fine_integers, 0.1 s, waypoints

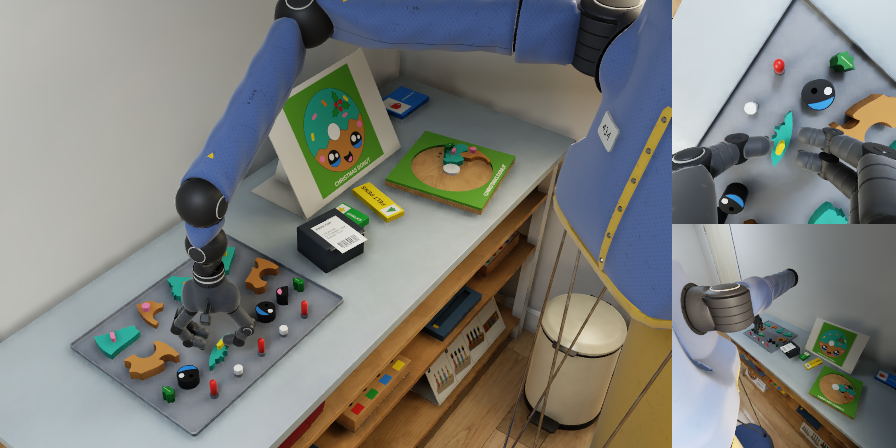R 829 -203 58, 2 -1 -100, 96 -29 2, 29, tips 0 -27 159, 15 25 160, -15 25 160. Camera 851 950 1276, -18 -76 -63, -98 22 1
82852,-20278,5833,25088,18590,139,2917,0,-2680,15874,1517,2487,16034,-1517,2485,16024

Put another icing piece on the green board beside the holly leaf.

83017,-20181,4653,24983,18625,286,2900,0,-2674,15877,1517,2540,16028,-1517,2451,16016
